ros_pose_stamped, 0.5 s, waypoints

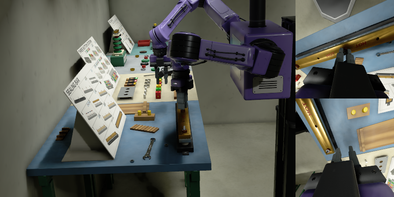R 430 -200 146, 0 0 -100, 100 -9 0, 26. L 348 -2 93, 0 1 -100, 54 84 1, 12. Base. Camera 400 1592 655, 5 -95 -31, -100 -3 -6
right_pose: {position: {x: 0.4304, y: -0.2001, z: 0.1465}, orientation: {x: -0.740, y: -0.673, z: 0.000, w: 0.001}}
right_gripper: {position: 0.0262}
left_pose: {position: {x: 0.3479, y: -0.0024, z: 0.0929}, orientation: {x: 0.282, y: 0.959, z: 0.003, w: 0.000}}
left_gripper: {position: 0.0121}
base: {forward: 0.0000, left: 0.0000, turn_left: 0.000}

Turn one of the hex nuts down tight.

right_pose: {position: {x: 0.4300, y: -0.2004, z: 0.1462}, orientation: {x: -0.740, y: -0.673, z: 0.000, w: 0.001}}
left_pose: {position: {x: 0.3488, y: -0.0025, z: 0.0938}, orientation: {x: 0.704, y: 0.710, z: 0.003, w: 0.001}}
left_gripper: {position: 0.0081}
base: {forward: 0.0000, left: 0.0000, turn_left: -0.001}
